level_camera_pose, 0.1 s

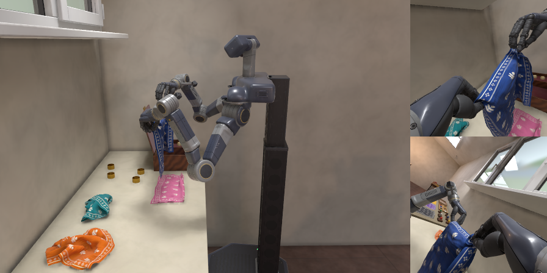R -207 291 1566, -28 75 -60, -31 -66 -68, 0, tips 16 44 122, 22 50 126, 3 46 125, -13 47 122, -27 49 109. L -233 377 1376, -1 86 51, 83 29 -47, 0, tips 15 -43 124, 22 -51 126, 5 -45 124, -12 -47 122, -28 -49 109. Base. Camera 1542, 0 29 96, 100 0 0
R448573642472575440469434432000t500500500i500500500m500500500r500500500l500500500 L442594594499586551583529453000t500500500i500500500m500500500r500500500l500500500 B500500500

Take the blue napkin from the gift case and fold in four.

R447575641471576442466435432000t505531481i497476488m502489493l499500500 L442592590493587549585531457000t506462478i495525487m500508495
